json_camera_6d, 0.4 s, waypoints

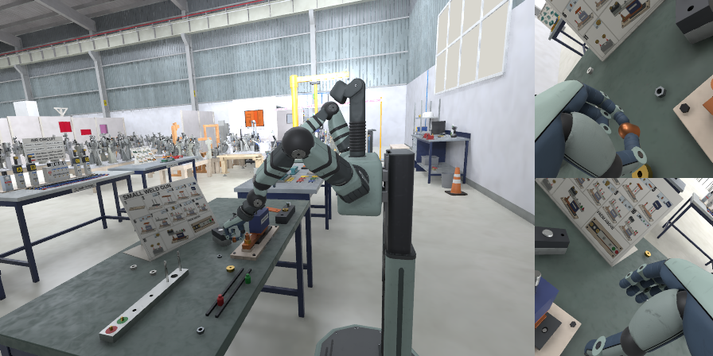R -4 35 1366, -2 100 -4, -95 0 32, 66, tips 13 0 104, 18 78 105, 4 79 106, -10 79 102. L -126 239 1055, 2 98 20, 98 2 -22, 5, tips 14 -26 90, 15 -50 92, 5 -38 52, -8 -36 47. Base. Camera 518, -6 -98 -19
{"right": {"position": [-0.004, 0.035, 1.366], "rotation": [-0.316, -0.042, -0.948, -0.949, -0.005, 0.316], "gripper": 0.066, "thumb": [0.013, 0.000, 0.104], "index": [0.018, 0.078, 0.105], "middle": [0.004, 0.079, 0.106], "ring": [-0.010, 0.079, 0.102]}, "left": {"position": [-0.126, 0.239, 1.055], "rotation": [0.218, -0.201, 0.955, 0.976, 0.025, -0.218], "gripper": 0.005, "thumb": [0.014, -0.026, 0.090], "index": [0.015, -0.050, 0.092], "middle": [0.005, -0.038, 0.052], "ring": [-0.008, -0.036, 0.047]}, "base": [0.000, 0.000, 0.000]}

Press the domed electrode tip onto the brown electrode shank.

{"right": {"position": [-0.004, 0.035, 1.366], "rotation": [-0.316, -0.043, -0.948, -0.949, -0.005, 0.316], "gripper": 0.066, "thumb": [0.013, 0.000, 0.104], "index": [0.018, 0.079, 0.105], "middle": [0.004, 0.079, 0.106], "ring": [-0.010, 0.078, 0.102]}, "left": {"position": [-0.095, 0.204, 1.117], "rotation": [0.304, -0.197, 0.932, 0.953, 0.051, -0.300], "gripper": 0.000, "thumb": [0.016, -0.037, 0.085], "index": [0.017, -0.039, 0.086], "middle": [0.005, -0.037, 0.052], "ring": [-0.008, -0.036, 0.046]}, "base": [0.000, 0.000, 0.000]}
